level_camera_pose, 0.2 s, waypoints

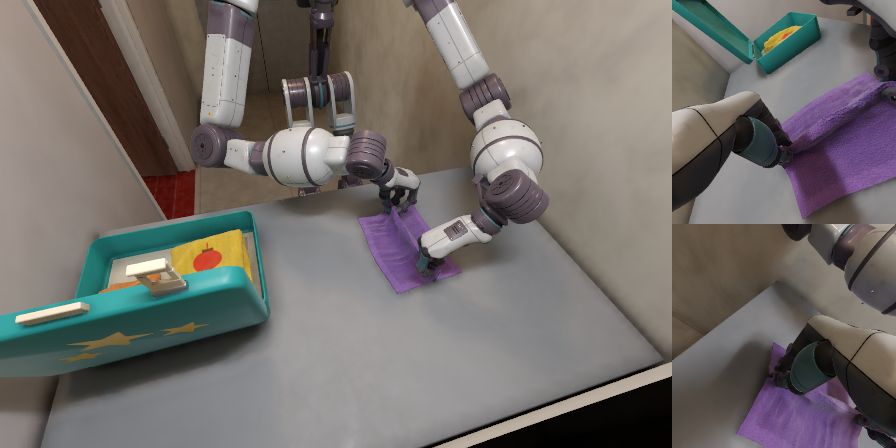R 176 636 608, 0 100 0, 95 0 31, 0, tips 21 43 154, 31 61 154, 5 61 153. L 239 636 410, -1 100 0, 95 1 31, 0, tips 21 -45 155, 29 -64 155, 6 -63 154. Base. Camera 690, 1 76 65, 100 -2 0
R544659402500600500595500531000t500500500i500500500m500500500 L560659352499600500595501531000t500500500i500500500m500500500 B500500500

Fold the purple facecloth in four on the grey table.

Rt504530489i498483492m501494497 L560659352499600500595501531001t504468488i499520492m501508496
